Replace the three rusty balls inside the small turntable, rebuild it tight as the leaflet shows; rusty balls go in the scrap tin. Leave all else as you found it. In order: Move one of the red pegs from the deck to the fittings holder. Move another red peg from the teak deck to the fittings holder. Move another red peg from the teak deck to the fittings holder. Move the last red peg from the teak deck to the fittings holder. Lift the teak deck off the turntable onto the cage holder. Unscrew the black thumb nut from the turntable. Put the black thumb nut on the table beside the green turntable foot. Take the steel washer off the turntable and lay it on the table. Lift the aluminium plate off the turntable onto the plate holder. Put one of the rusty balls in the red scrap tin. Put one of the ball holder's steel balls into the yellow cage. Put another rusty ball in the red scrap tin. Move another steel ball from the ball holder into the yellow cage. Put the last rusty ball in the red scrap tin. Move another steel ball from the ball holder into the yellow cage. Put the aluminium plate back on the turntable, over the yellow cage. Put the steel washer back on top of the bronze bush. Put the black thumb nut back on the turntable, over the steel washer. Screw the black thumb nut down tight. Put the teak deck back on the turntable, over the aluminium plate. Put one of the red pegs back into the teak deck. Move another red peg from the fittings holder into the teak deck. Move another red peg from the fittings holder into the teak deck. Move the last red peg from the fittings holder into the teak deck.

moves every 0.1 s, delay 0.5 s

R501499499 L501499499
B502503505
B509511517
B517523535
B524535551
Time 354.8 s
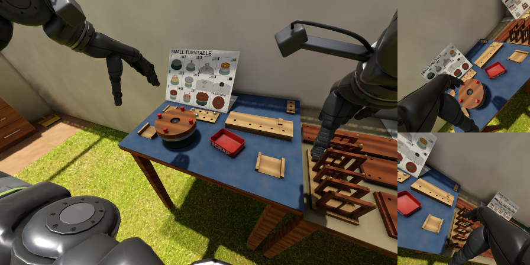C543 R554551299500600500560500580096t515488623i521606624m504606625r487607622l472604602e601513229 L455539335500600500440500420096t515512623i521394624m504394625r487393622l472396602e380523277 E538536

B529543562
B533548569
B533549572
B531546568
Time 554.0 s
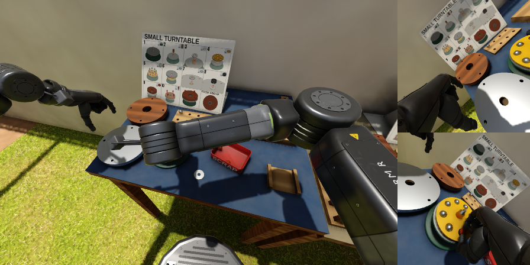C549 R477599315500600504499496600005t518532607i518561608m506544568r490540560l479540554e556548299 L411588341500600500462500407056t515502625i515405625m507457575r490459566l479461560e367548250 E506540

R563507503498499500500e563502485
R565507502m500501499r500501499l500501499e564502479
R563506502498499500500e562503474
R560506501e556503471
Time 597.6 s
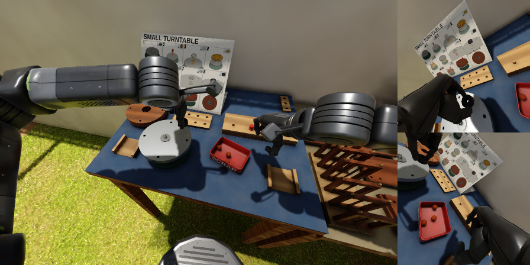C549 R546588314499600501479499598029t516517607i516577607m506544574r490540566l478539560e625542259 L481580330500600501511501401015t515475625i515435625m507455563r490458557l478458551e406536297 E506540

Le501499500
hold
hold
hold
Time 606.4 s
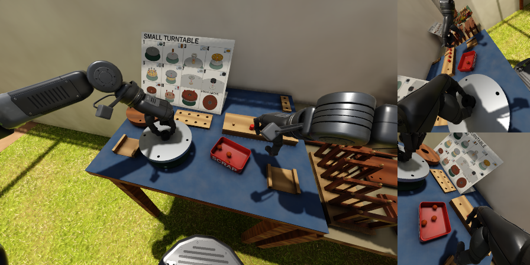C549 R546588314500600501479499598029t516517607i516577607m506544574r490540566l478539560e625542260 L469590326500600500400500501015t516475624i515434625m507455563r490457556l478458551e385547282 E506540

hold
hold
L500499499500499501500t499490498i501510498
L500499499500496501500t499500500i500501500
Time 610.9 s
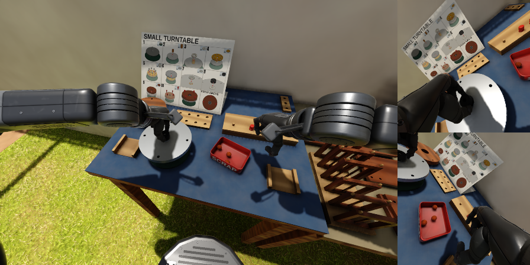C549 R546588314500600501479499598029t516517607i516577607m506544574r490540566l478539560e625542259 L469590325499600499473499404012t517472624i515433625m507457567r490460559l479460554e387537284 E506540

L500499500500547499500e509522514
L500499500500551500500m500499499r500499499e517530522
L500499500500557500500
L500499500499561500500
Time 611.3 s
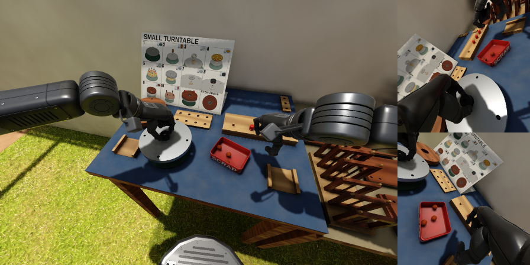C549 R546588314500600501479499598029t516517607i516577607m506544574r490540566l478539560e625542260 L469591325499600500420499440012t517472624i515433625m507457564r490459557l478459552e380540276 E506540

L500499500499562500500
L500499500499547500500e534502527
L500499499500525500500
hold
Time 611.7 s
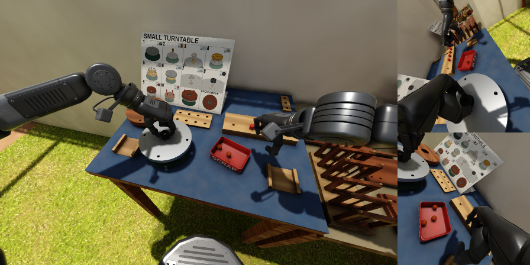C549 R546588314500600501479499598029t516517607i516577607m506544574r490540566l478539560e625542260 L469590325499600501400499500013t517472624i515433625m507455563r490458556l478458551e382546280 E506540

L500499499500501501500
hold
hold
L500499499500498500500t499477492i504525491r500499500
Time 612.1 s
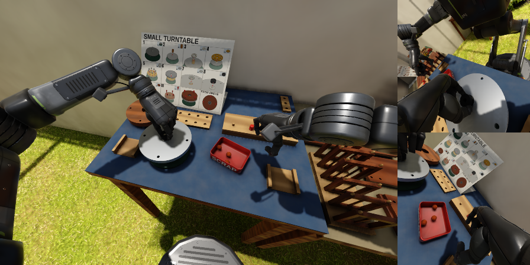C549 R546588314500600500479499598029t516517607i516577607m506544574r490540566l478539560e625542259 L469591325501600500423501563013t517472624i515433625m507455562r490458556l478458551e395551292 E506540

L500499499500496500500t500495499i501506499r500499500
L500499499500488500500t500501500i500499500r500501500
L500499500500479500500t500501500i500499500r500501500
L499499500500462500500t500501500i500498500
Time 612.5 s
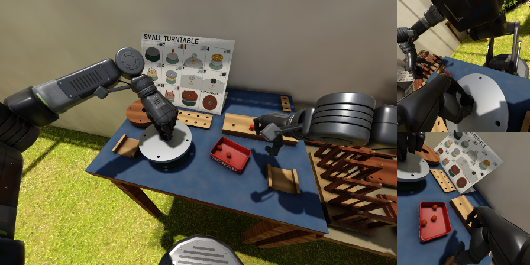C549 R546588314500600501479499598029t516517607i516577607m506544574r490540566l478539560e625542259 L469591325500600500424500566013t517472624i515433625m507455562r490458556l478458551e397550293 E506540

L499499499500448500500t500501500i500498500e465494470
L499499498500441500500t500506500i500494500m500501503r500501502l500501501
L499498498500442500500t499506500m500501506r500503503l500501504
L500498498501446500500t499504500i500498500r500501506l500501503
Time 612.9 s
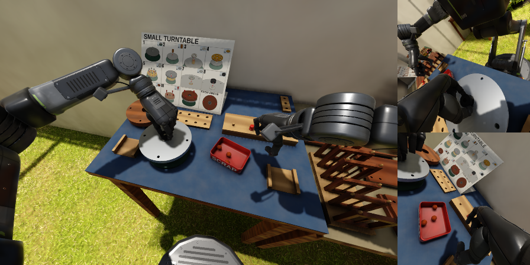C549 R546588314500600501479499598029t516517607i516577607m506544574r490540566l478539560e625542259 L469591325500600500421500561016t517474625i515432626m507455562r490458556l478458551e395550292 E506540

L501498498501449499500m499500506l501501505
L501499498501451499500t499500500m499500506r500500503l501501504e494488491
L501499499500452499500r500500502l501501504e502493501
L500499499500451500500r500500502l500500502
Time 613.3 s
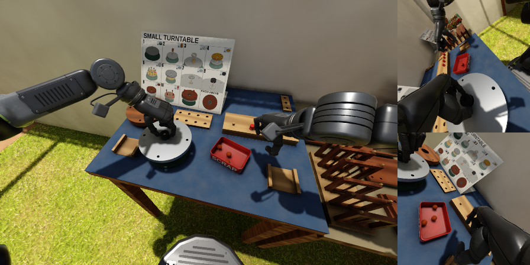C549 R546588314500600501479499598029t516517607i516577607m506544574r490540566l478539560e625542259 L469590325499600500400499497022t516478625i515427626m507455564r491459557l478459552e385548282 E506540

L501499499500448500500m500500502
L501498499500444500500r500500502l500500501
L501498499500440500500
L501499499500437501500e550490542
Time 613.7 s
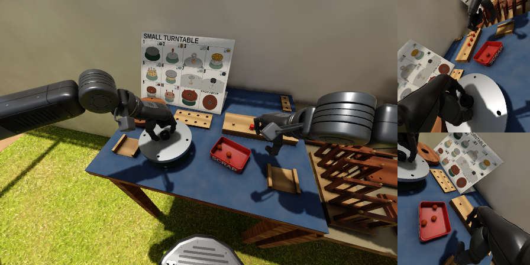C549 R546588314500600501479499598029t516517607i516577607m506544574r490540566l478539560e625542260 L469591325500600500423500436025t515481625i515426626m506456572r491460563l479461558e379545276 E506540

L501499499501444501500
L501498499501466502500
hold
L499499499499497501500
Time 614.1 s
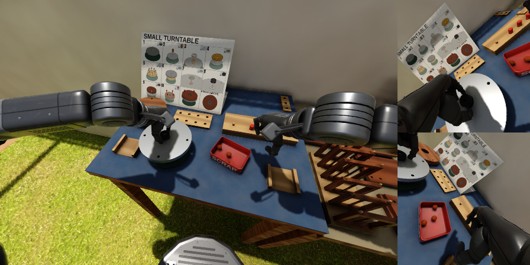C549 R546588314500600501479499598029t516517607i516577607m506544574r490540566l478539560e625542260 L469591325500600499471499404025t515481625i515426626m506456574r491460565l479461559e384543282 E506540

hold
hold
Lt500498500i500504500
Lt500495500i500507500
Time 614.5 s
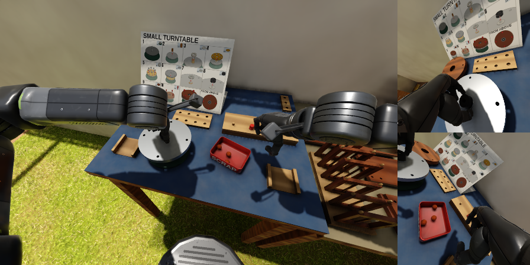C549 R546588314500600500479499598029t516517607i516577607m506544574r490540566l478539560e624542259 L469590324500600501540501408025t515481625i515426626m506456574r491460566l479461560e399541294 E506540

Lt500495500i500507500
Lt500495500i500507500
Lt500495500i500502499
Lt500495500
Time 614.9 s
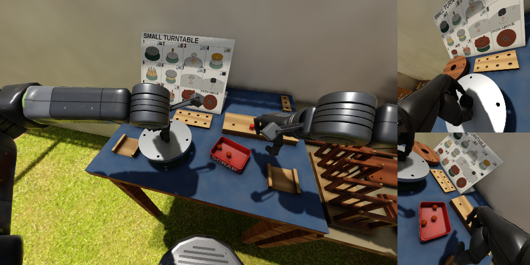C549 R546588314500600501479499598029t516517607i516577607m506544574r490540566l478539560e625542259 L469590325500600500541500409025t515481625i515426626m506456574r491460566l479461560e400540295 E506540

Lt501491498i502514497m500500499l500500499
Lt502479493i504527492m500500497r499499498l500500497
L499499499500501500500t503468487i506538484r500500497l501500497
L499499498500512500500t504467486i507537483m500500497r500500497
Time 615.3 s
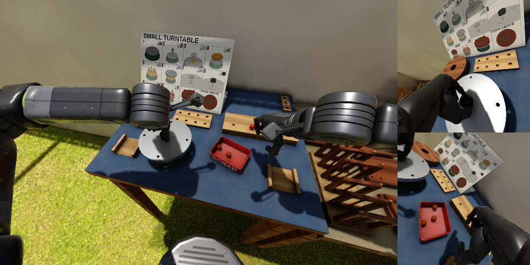C549 R546588314500600501479499598029t516517607i516577607m506544574r490540566l478539560e625542259 L469590325500600500541500409016t515475625i515431626m506456574r491460566l479461560e400540295 E506540

L499499498500525500500t503467486m500500497r500500497l501499498
L499499499500542500500m500500497r500500497l500500498e465504474
L499499499500553499500m500500497r500500497l500500498
L499499499500558499500m500500497r500500497l500500498
L499499499500558499500e465504465
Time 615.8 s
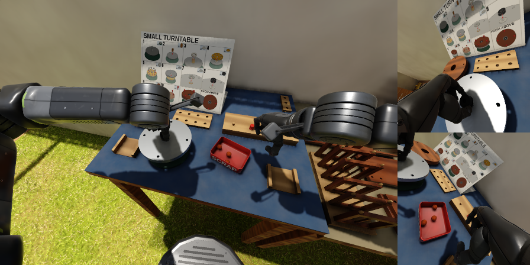C549 R546588314500600501479499598029t516517607i516577607m506544574r490540566l478539560e625542259 L469590325500600500540500408013t515473624i516434626m506456572r490460563l479461557e400540295 E506540

L499499499500555499500m500500497r500499498l500499498
L499499500500552499500
L499499500500549499500m500500497r499499498l500499498
L499499500500550499500
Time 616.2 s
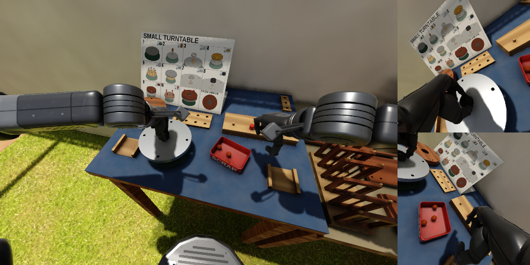C549 R546588314500600501479499598029t516517607i516577607m506544574r490540566l478539560e625542259 L469590325500600499486499401013t517473624i515434626m506456568r490460560l479460554e389542287 E506540

L499499500500550499500
L499499500500553500500m500499499r500498499l500499499e516519519
L499499500500557500500
L499499500500561500500
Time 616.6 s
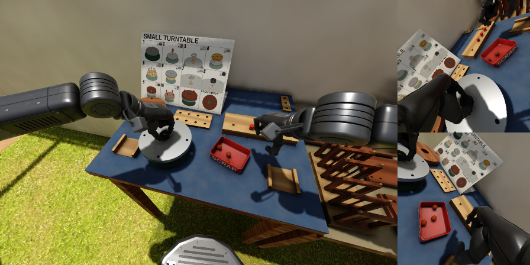C549 R546588314500600501479499598029t516517607i516577607m506544574r490540566l478539560e625542259 L469590325499600500425499434013t517473624i515434626m506456565r491459558l479459552e380544277 E506540

L499499500500563499500
L500499500499553499500e537503530
L500499500499532500500t500468487
hold
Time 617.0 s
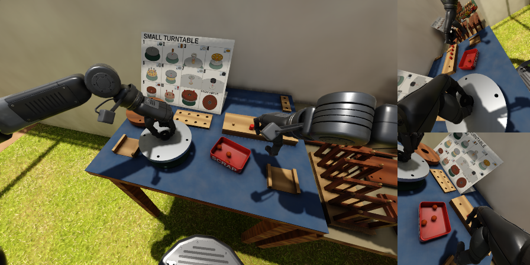C549 R546588314500600501479499598029t516517607i516577607m506544574r490540566l478539560e625542260 L469591325499600500400499493013t517473624i515434626m506455563r490458556l478458551e382548280 E506540

hold
hold
L500499500500499500500t500473490i506530488
L500499500500496500500t500489497i502512497
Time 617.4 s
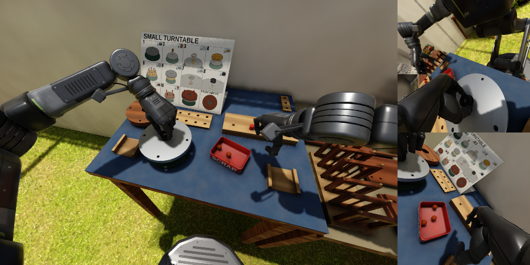C549 R546588314500600501479499598029t516517607i516577607m506544574r490540566l478539560e625542259 L469590325501600500421501562013t517473624i515434626m506455562r490457556l478458551e394553291 E506540

L500499500500488500500t500501500i500499500
L499499500501479500500t500501500i500499500
L499499500501462500500t500501500i500498500
L499499499501448500500t500502500i500499500e467494471
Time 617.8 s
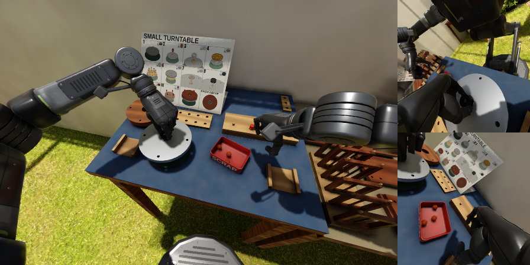C549 R546588314500600501479499598029t516517607i516577607m506544574r490540566l478539560e625542259 L469590325500600500424500565013t517473624i515434626m506455562r490457556l478458551e397552293 E506540

L499499499500441500500t500505500i500497500m500500501r500500501l500500501
L499498498500442500500t499506500i500494499m500501505r500502504l500502504
L500499498500445499500t499504500m500501506r500501503l501503504
L501498498501448499500i500498499m500500506r500502506l500501503
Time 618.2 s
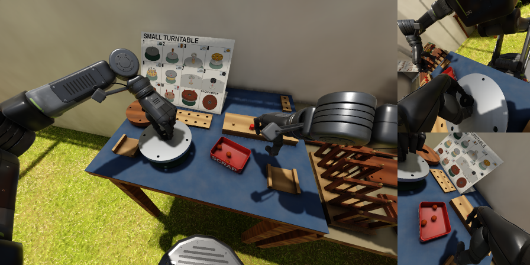C549 R546588314500600501479499598029t516517607i516577607m506544574r490540566l478539560e625542259 L469590325500600500414500550017t516475624i515431626m506455562r490457556l478458551e394552291 E506540

L501499498501449499500i500501500m500500506l500500502
L501498499500450500500m500500505r500500504l500500502
L501499499500449500500m500501504r500500502
L501498499500446500500m500500502r500500502l501500502
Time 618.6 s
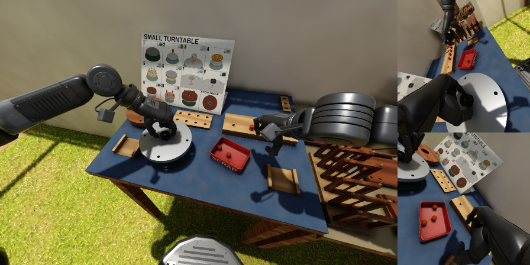C549 R546588314500600501479499598029t516517607i516577607m506544574r490540566l478539560e625542260 L468591325499600500402499479024t516480624i515426625m506456565r490459558l478459553e383550280 E506540

L501499499501442500500r500500502
L501499499501439500500l500500502e540492538
L502499499500437501500r500500501l500500502
L501498499500448501500e546487534
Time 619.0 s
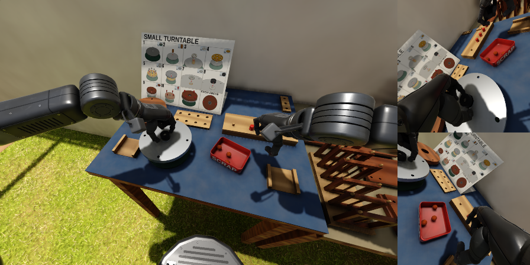C549 R546588314500600501479499598029t516517607i516577607m506544574r490540566l478539560e625542260 L469591325499600499429499429025t516481624i515426625m506456572r490460563l478460556e379548277 E506540

L501498499500470501500
L499499499
Ll501501500
hold
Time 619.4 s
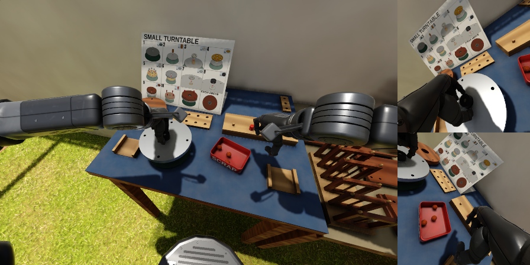C549 R546588314500600501479499598029t516517607i516577607m506544574r490540566l478539560e625542260 L469591325501600500504500400025t515481624i515426625m506456574r490459566l478460558e389546286 E506540

hold
hold
Lt499495500i500505500
hold
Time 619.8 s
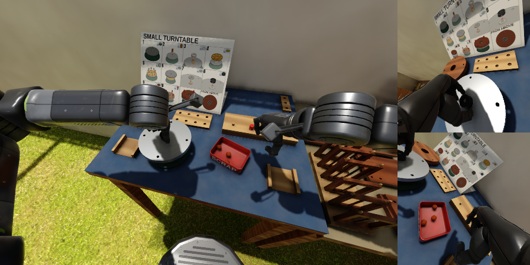C549 R546588314500600501479499598029t516517607i516577607m506544574r490540566l478539560e625542259 L469590325501600500540500408025t515481624i515426625m506456574r490460566l478460559e400543295 E506540

Lt500496500i501505500
Lt500496500i500505500
Li500505500
Lt500496500i500499500
Lt500499500i500503499
